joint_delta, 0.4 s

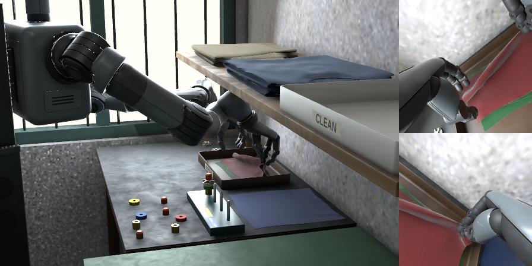R joints 43 35 -55 83 20 -72 74, 678 -159 66, 0 -1 -100, 95 -33 0, 0, tips 14 43 123, 23 44 123, 6 54 126, -13 48 121. L joints 43 16 -43 71 23 -61 29, 689 27 65, -1 1 -100, -95 32 1, 44, tips 17 -16 123, 26 -77 125, 6 -77 125, -15 -77 121. Torso joints 634. Base. Camera -483 -1568 633, 53 81 -26, 84 -55 -1

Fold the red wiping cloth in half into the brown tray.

R500500500500500500500501t511545470i498477485m500481490r500500500 L508493498479502510498499t500500500i500500501m500500500r500500500 B500500500
